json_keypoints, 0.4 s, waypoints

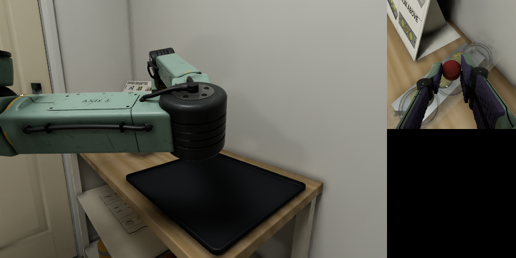R 727 230 168, 39 65 -65, 85 -53 -1, 27. Base. Camera 298 -487 281, 60 76 -23, 78 -62 0
{"arm": {"points": [679.3, 152.5, 246.4, 706.7, 242.5, 168.3, 746.6, 217.7, 167.8]}, "base": [0.0, 0.0, 0.000]}

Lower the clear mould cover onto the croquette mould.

{"arm": {"points": [675.0, 184.7, 236.7, 702.5, 276.2, 161.1, 739.6, 255.2, 161.1]}}
